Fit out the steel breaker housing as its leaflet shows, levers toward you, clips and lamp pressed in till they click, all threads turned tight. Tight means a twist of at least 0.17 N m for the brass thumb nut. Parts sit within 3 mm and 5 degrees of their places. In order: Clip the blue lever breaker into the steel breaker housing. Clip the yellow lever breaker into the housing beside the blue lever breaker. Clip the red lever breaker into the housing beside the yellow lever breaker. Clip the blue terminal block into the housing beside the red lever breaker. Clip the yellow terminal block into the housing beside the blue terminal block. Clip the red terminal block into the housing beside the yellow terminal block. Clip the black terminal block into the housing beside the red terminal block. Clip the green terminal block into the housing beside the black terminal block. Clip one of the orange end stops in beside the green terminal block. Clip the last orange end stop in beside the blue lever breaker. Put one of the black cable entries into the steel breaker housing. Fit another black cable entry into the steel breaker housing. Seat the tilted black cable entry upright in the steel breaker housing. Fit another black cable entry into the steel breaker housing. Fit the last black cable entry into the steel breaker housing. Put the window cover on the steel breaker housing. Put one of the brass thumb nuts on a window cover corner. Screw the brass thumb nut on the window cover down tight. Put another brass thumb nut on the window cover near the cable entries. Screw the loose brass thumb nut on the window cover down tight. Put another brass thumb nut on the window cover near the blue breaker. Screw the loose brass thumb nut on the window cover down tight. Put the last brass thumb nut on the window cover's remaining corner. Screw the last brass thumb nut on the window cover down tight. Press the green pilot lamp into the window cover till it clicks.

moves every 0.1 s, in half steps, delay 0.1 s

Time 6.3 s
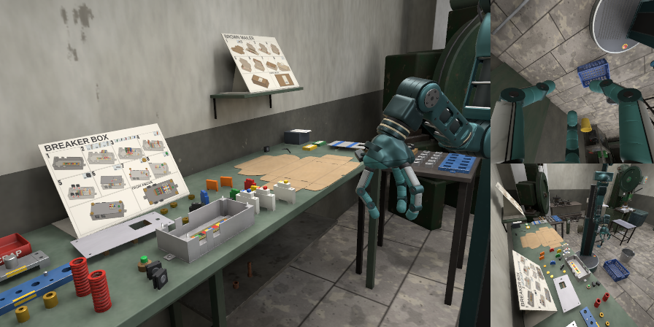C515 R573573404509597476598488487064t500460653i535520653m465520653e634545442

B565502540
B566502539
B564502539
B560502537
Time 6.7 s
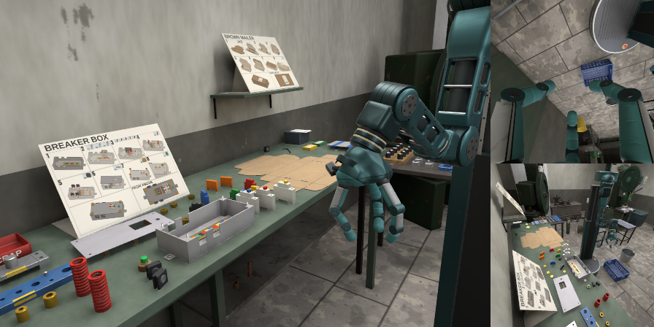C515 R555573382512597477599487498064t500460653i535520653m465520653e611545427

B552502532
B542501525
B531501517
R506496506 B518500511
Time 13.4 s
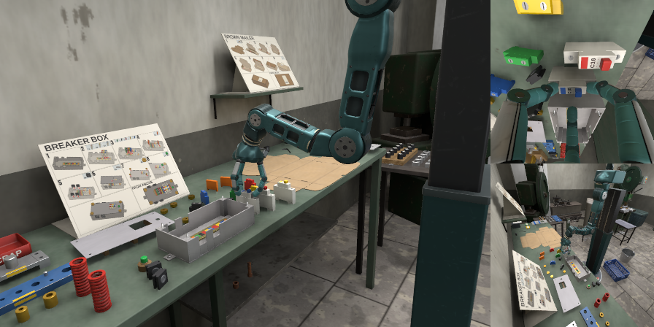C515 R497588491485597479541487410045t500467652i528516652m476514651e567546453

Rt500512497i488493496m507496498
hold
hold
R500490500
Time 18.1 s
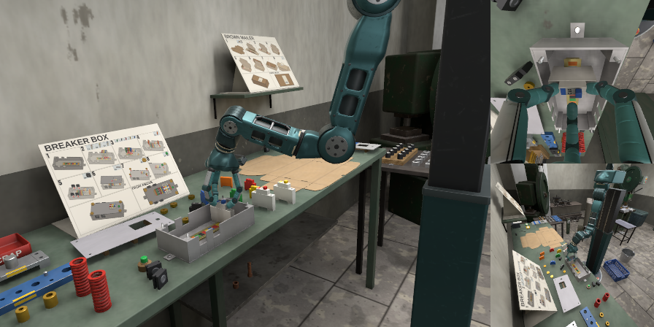C515 R478587467484597480537488408038t500469652i528516652m485509648e557544450

R502510500
hold
R500510500
hold
hold
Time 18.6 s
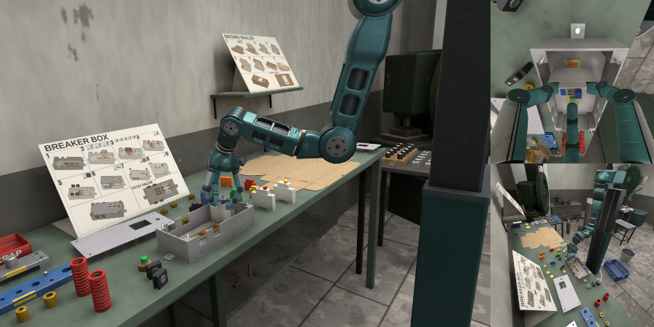C515 R478587467484597481537488408038t500469652i528516652m485509648e557544450

R502512498
R502516498
R502520498
R502522498
R502524498
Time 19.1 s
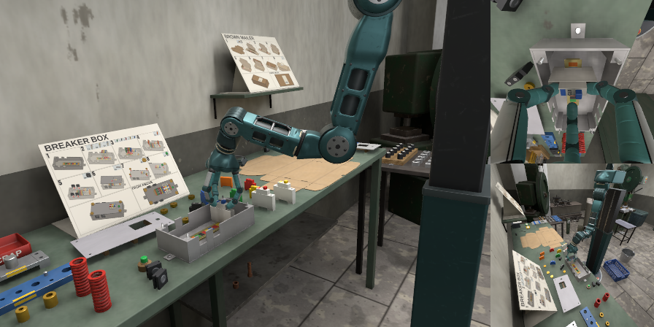C515 R478588467483597481537488408037t500469652i528516651m485509648e557544450

R504526497
hold
hold
hold
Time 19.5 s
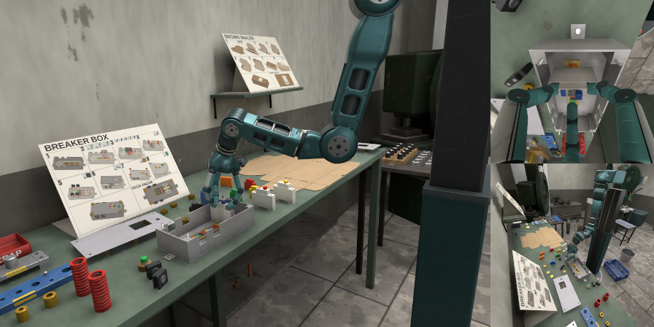C515 R479588467483597481537489408037t500470652i528516651m485509648e558544450

R502514498
R502506498
R500500500
R500494500t500507498i490494498
Rt500502499i496498499
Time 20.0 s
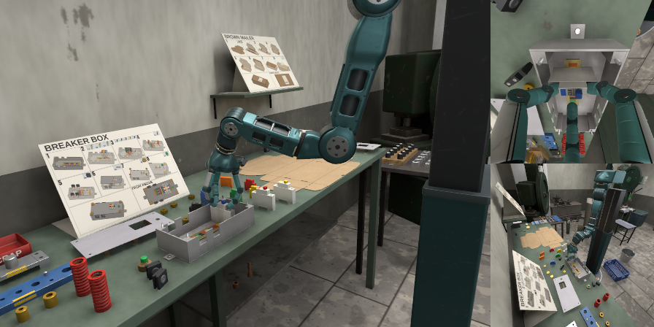C515 R479587467484597481537488408038t500469652i529517652m485509648e557545450

Rt500500499i500500499
Rt500499500i501500499m499501500
R500498500t500499500i501501499m498501500
Rt500498500i502501500m497502501
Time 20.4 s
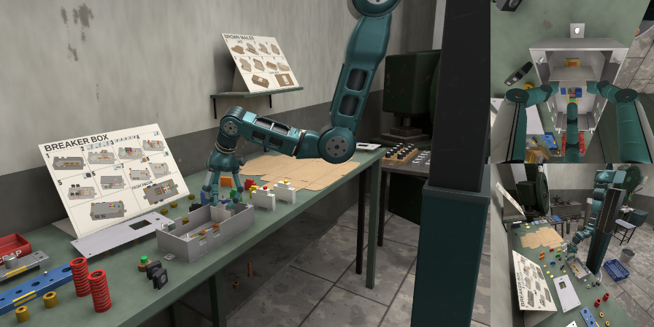C515 R478587467484597480537487408041t500467652i530517652m484509648e557544450

Rt500498500i502501500
Rm498501500
Rm493504501
Ri500500501m490506502
R500498500i499499501m490506503
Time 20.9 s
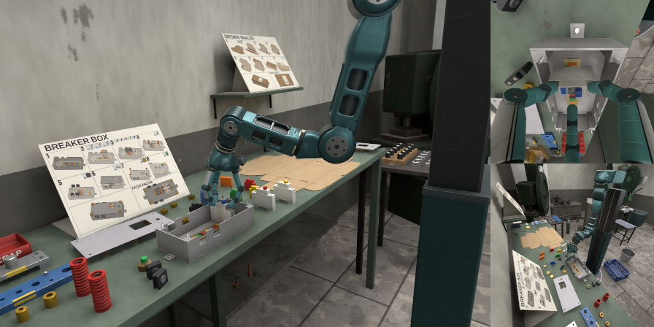C515 R479587467484597480537487408049t500465652i532519652m477513650e557544450

R500482500t500499500m493504502
R500462502m496503502
R508446509
R518442519t500497500i502501500m496502501
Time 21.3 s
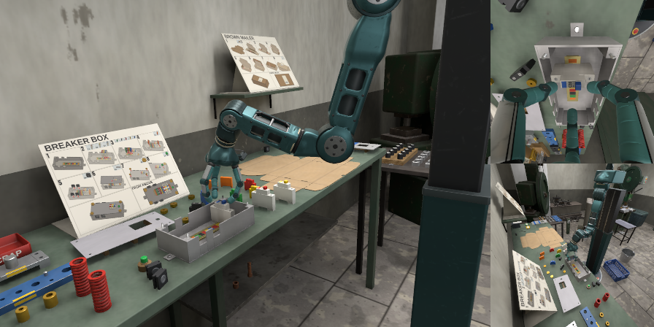C515 R479580467484597481537488408054t500464652i531518653m470517652e556544451

R547460542498502500500t500496500i504502500m496503500
R574486567
R595504579498504498500
R600508582498504500500
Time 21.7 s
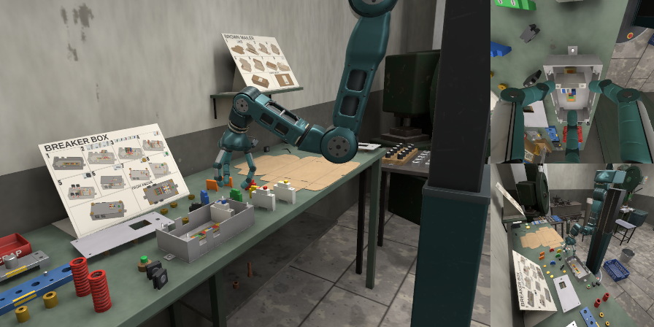C515 R493575479483596480535486407062t500460652i534520653m466520652e563545452

R600502584500504500500
R596494583502504498500
R590492576502506498500
R583496569
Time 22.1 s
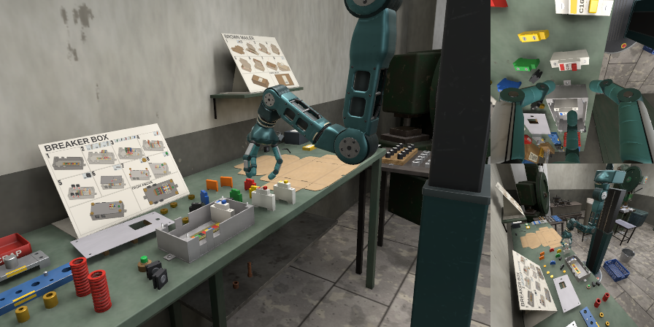C515 R513575497483596480532486406063t500460652i535520653m466520652e571546451

R572500557502504500500
R560500547
R543500534502502500500
R527498523
